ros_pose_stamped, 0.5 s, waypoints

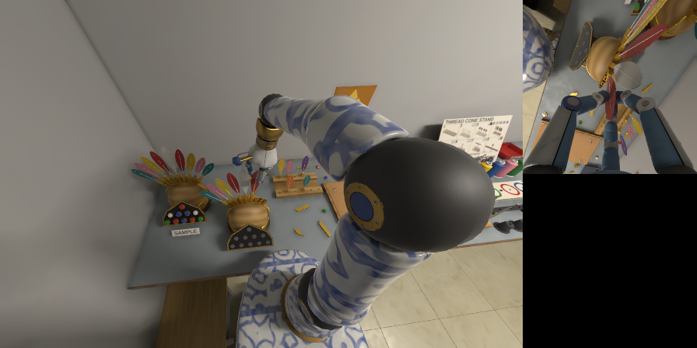R 410 114 1154, 3 18 -98, 100 -5 2, 4, tips 0 -9 146, 7 7 147, -7 7 146. Base. Camera 18 143 1609, 67 -7 -74, -11 -99 0
pose: {position: {x: 0.4103, y: 0.1139, z: 1.1543}, orientation: {x: -0.719, y: -0.689, z: -0.071, w: 0.056}}
gripper: {position: 0.0036}
thumb: {thumb_x: 0.0000, thumb_y: -0.0091, thumb_z: 0.1459}
index: {index_x: 0.0072, index_y: 0.0071, index_z: 0.1465}
middle: {middle_x: -0.0070, middle_y: 0.0075, middle_z: 0.1457}
base: {forward: 0.0000, left: 0.0000, turn_left: 0.000}

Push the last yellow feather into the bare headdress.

pose: {position: {x: 0.4113, y: 0.1096, z: 1.1779}, orientation: {x: -0.719, y: -0.689, z: -0.071, w: 0.056}}
gripper: {position: 0.0329}
thumb: {thumb_x: 0.0000, thumb_y: -0.0248, thumb_z: 0.1467}
index: {index_x: 0.0204, index_y: 0.0121, index_z: 0.1463}
middle: {middle_x: -0.0217, middle_y: 0.0126, middle_z: 0.1465}
